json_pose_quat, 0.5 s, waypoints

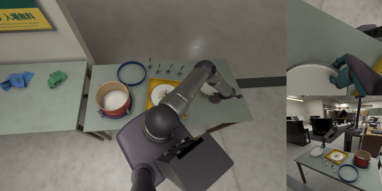R 70 -633 78, 57 -55 -62, -44 43 -79, 14, tips 15 31 124, 23 61 125, 6 60 124, -10 40 58, -21 40 53. Base. Head -33 63. Camera -7 116 1020, 38 -24 -90, -54 -84 0
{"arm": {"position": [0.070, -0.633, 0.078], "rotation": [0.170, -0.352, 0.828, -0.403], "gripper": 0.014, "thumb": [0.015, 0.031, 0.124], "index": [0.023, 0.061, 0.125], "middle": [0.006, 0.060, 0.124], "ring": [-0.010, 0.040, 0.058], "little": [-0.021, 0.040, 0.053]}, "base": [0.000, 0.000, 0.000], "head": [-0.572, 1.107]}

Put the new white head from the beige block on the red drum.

{"arm": {"position": [0.092, -0.656, 0.185], "rotation": [0.228, -0.316, 0.750, -0.534], "gripper": 0.000, "thumb": [0.016, 0.047, 0.120], "index": [0.022, 0.050, 0.122], "middle": [0.006, 0.050, 0.121], "ring": [-0.010, 0.042, 0.056], "little": [-0.021, 0.041, 0.051]}}
